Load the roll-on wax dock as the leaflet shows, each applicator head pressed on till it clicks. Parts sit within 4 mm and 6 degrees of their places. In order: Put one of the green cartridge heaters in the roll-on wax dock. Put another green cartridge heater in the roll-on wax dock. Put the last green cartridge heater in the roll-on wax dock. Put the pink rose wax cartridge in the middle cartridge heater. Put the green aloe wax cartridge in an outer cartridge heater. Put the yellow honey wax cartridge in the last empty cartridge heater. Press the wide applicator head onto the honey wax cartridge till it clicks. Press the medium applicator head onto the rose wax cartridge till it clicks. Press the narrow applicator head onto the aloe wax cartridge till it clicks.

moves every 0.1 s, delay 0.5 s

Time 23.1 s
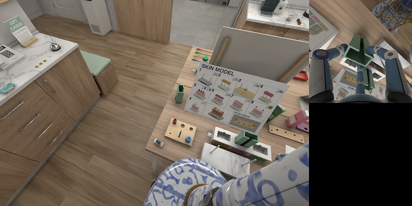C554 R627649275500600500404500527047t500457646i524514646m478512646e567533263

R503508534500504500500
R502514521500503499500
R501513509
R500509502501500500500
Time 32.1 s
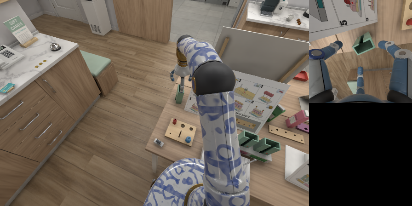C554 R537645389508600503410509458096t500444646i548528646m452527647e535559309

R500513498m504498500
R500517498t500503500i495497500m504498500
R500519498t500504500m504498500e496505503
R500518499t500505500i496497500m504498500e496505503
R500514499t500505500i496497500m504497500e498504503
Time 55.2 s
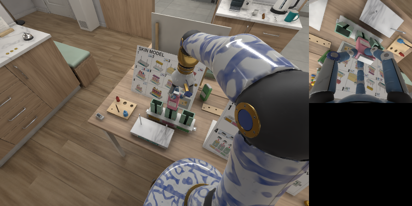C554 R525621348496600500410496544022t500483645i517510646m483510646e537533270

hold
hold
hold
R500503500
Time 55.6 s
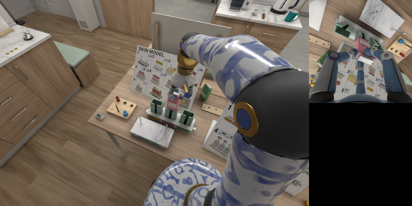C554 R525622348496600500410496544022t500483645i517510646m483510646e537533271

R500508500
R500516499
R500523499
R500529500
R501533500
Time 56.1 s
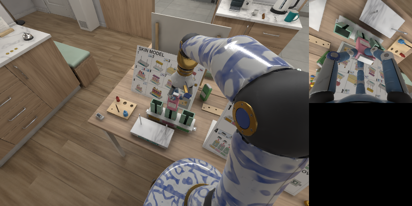C554 R525623348496600500410496544022t500483645i517510646m483510646e536533271

R501532500
R500526500
R500518499
R500509500t500511495i478492488m523491487
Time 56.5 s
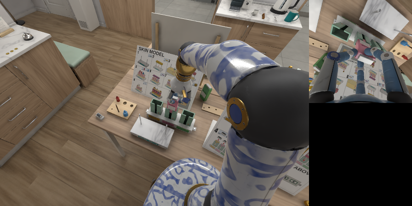C554 R525633348496600500410496544022t500483645i517510646m483510646e535535275

R500504500
R500501500
hold
R500501500
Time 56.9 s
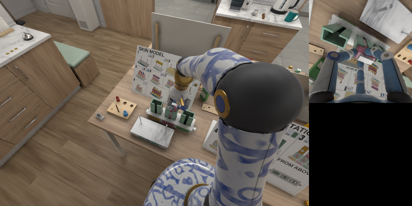C554 R525645348496600500410496544022t500483645i517510646m483510646e534537280

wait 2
Rt500505498i488496495m512496495
Rt500500501i499500500m501500500
R500502500t500499500i501500500m499500500
Rt500498500i501501500m499501500
Rt500498499i501501499m499501499
Rt500497500i502502500m498502500
Rt500491500i508505500m492505500
Rt500488501i510506501m490506501
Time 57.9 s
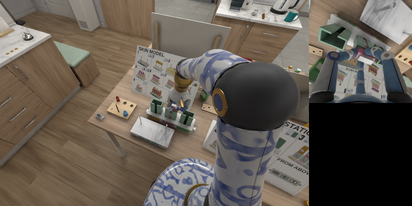C554 R525645348495600500410496544024t500482646i518510646m482511646e533537280

Ri507504500m493504500
Rt500494500
hold
Rt500499500
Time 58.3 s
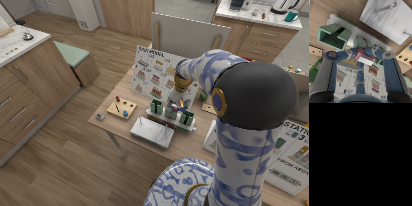C554 R525646348495600500410496544029t500479646i520512646m479512646e533538280

R500497500
R500493500
R500487500
R500481500
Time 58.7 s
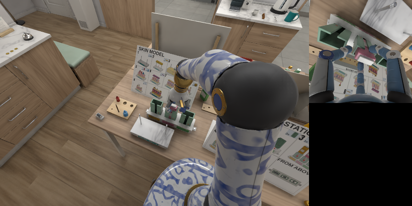C554 R525646348495600500410496544049t500468646i528516646m471517646e533538280

R501480500
R500485500
R500491500
hold
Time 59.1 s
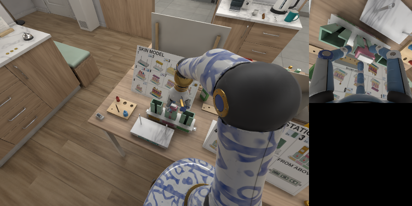C554 R525643348495600500410496544050t500467646i528516646m471517646e534537279

hold
hold
R504498500500502501500t500495500i505503500m496502500
R511496501501505501500
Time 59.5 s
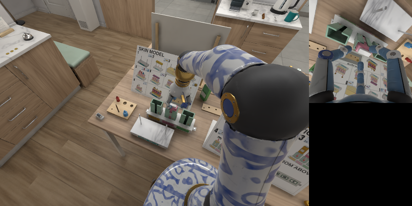C554 R525637348495600500410496544050t500467646i528516646m471517646e535536276

R521493502501510502500e504498496
R529489505502514504500
R537486511502517505500
R543484516502518505500
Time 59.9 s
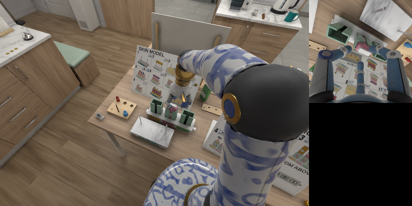C554 R525636348495600500410496544050t500467646i528516646m471517646e535535276

R544483523502517505500
R543483527501516505500
R541485530501514504500
R539485532501512504500
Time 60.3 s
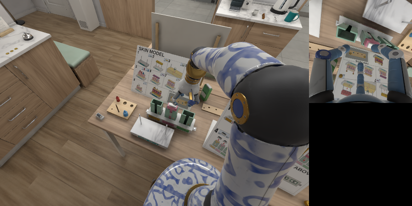C554 R537632351490599504421490560060t500462646i533519646m468519646e539534275

R538486534501512504500
R537487535501511504500
R536488536501510503500e516524534
R534490534501510503500e518527532
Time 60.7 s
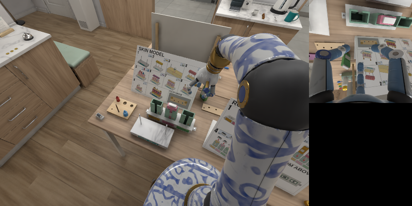C554 R555625362485598509439484577060t500462646i533519646m467519646e543537282

R528496529501508503500e518526527
R521503521501506502500
R511506512
R503507505
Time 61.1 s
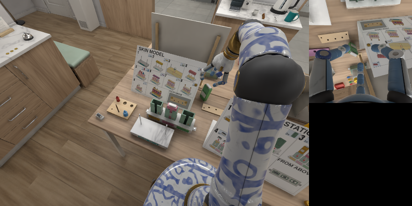C554 R571619377480597511453480586060t500462646i533519646m467519646e550546296

R500505502
R500503500
hold
hold
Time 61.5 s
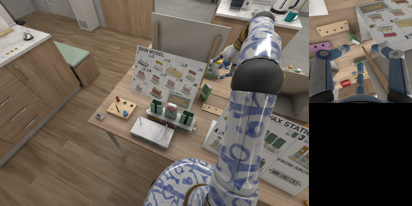C554 R580619387479597513462479590060t500462646i533519646m467519646e557556306

hold
hold
R500505500
R500512501
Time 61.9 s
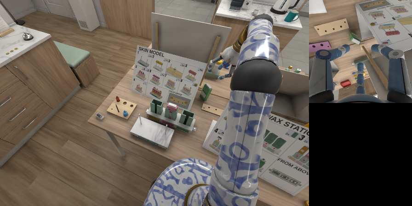C554 R580621387479597514462479590060t500462646i533519646m467519646e557556306

R500523501
R500533501
R500536501
R500535501501500500500
R500527500
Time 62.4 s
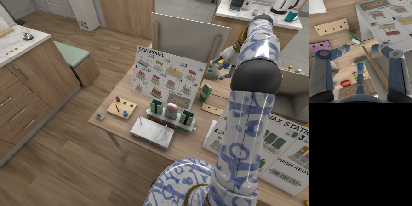C554 R580622387479597514462478590060t500462646i533519646m467519646e557556306

R500516500
R500507500
hold
hold
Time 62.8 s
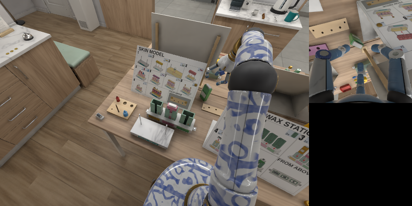C554 R580634388478597514462478590060t500462646i533519646m467519646e557558308

hold
R500502500t500505500i496498500m504498500
R500506500
R500512499t500505500i496498500m504498500
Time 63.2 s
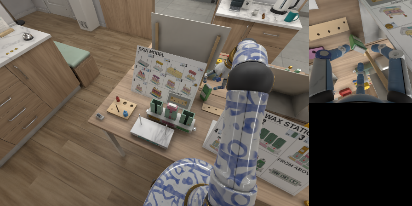C554 R580642388478597515462478590060t500462646i533519646m467519646e557560309

R500517499t500505500i496498500m504498500
R499519499t500505500i497498500m504498500
R500518500t500505500i497498500m504498500
R500514500t500505500i497498500m504498500
R500509500t500504500i497498500m504498500
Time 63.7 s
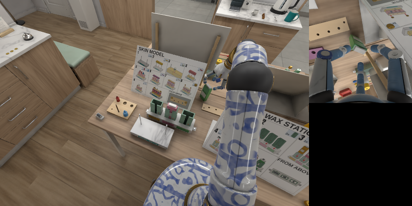C554 R580644388478597515462478590052t500467646i530518646m470517646e557560310

Rt500504500i497498500m504497500
Rt500504500i497498500m504497500
Rt500502500i497498500m504497500
R500500500t500499500i497498500m504498500
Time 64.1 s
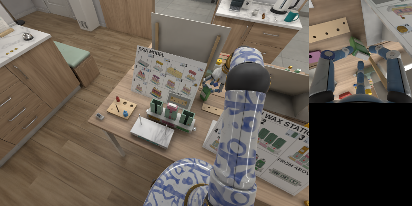C554 R580651388478596515462478590043t500472646i527516646m474515646e557562311

Ri497498500m504498500
Ri497498500m504498500
Ri496498500m502499500
Rt500504499i496498499m504497498
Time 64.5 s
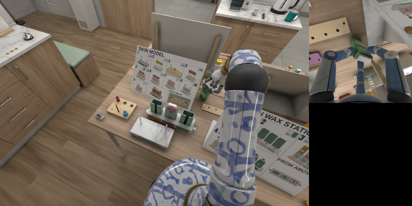C554 R580653388478597515462478590033t500477647i523513646m479512646e558563312

Rt500510497i489494495m512493494
Rt500515493i482490490m519489489
Rt500515493i481490489m520489488
hold
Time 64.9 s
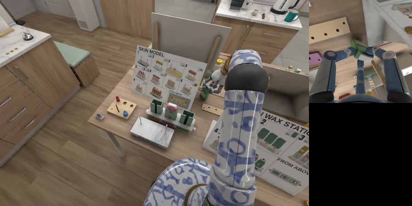C554 R580653388478597515462478590030t500476647i521511646m482510647e558563312

Rt500513494
Ri483491491
hold
hold
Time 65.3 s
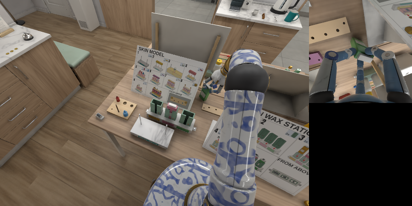C554 R580654388478597515462478590024t500480645i518510645m483509646e558563312

hold
R500498499
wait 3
R501495500i482492491m520491489
R500487500e496498499
R499476499
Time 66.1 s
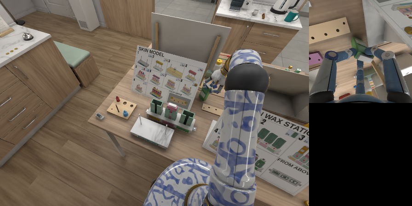C554 R580653388478597515462478590024t500480645i518509645m483509646e557563311

R498465498500499500500
R498454495
R497449494499499500500
R496446494499498500500
R496445494
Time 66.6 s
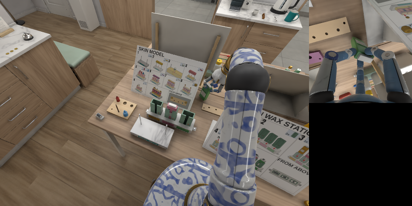C554 R580651388478597515462478590024t500480645i518510645m483509646e557562311

R496444493500499500500
R495444493500498501500
R495445494i482493491
R495447492499498500500
